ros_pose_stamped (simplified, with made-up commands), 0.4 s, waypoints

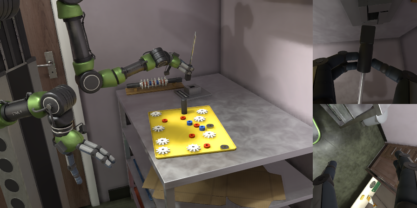R 304 -238 904, 57 -6 -82, 82 -7 57, 126, tips 0 -75 146, 12 74 147, -12 74 147. L 489 613 956, 72 45 -53, -44 88 16, 21, tips 0 19 128, 12 -19 130, -12 -19 130. Base. Camera 699 -939 1435, -24 89 -39, 97 22 -7
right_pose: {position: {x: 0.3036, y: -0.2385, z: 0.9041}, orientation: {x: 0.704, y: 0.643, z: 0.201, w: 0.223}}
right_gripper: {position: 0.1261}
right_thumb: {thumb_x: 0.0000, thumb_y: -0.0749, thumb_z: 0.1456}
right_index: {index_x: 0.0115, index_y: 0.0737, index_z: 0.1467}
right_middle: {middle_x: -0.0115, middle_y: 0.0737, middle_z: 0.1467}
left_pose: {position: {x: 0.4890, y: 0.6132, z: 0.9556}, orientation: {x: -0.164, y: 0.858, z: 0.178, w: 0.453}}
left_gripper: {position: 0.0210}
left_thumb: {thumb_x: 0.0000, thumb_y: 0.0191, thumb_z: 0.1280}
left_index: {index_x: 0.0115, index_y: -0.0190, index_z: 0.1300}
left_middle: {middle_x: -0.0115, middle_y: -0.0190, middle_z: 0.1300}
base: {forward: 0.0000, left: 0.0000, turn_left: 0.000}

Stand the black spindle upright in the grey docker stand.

right_pose: {position: {x: 0.3037, y: -0.2383, z: 0.9041}, orientation: {x: 0.704, y: 0.643, z: 0.201, w: 0.223}}
right_index: {index_x: 0.0115, index_y: 0.0736, index_z: 0.1468}
right_middle: {middle_x: -0.0115, middle_y: 0.0736, middle_z: 0.1468}
left_pose: {position: {x: 0.4945, y: 0.6535, z: 0.9317}, orientation: {x: -0.267, y: 0.794, z: 0.174, w: 0.518}}
left_gripper: {position: 0.0065}
left_thumb: {thumb_x: 0.0000, thumb_y: 0.0053, thumb_z: 0.1206}
left_index: {index_x: 0.0115, index_y: -0.0060, index_z: 0.1230}
left_middle: {middle_x: -0.0115, middle_y: -0.0060, middle_z: 0.1230}
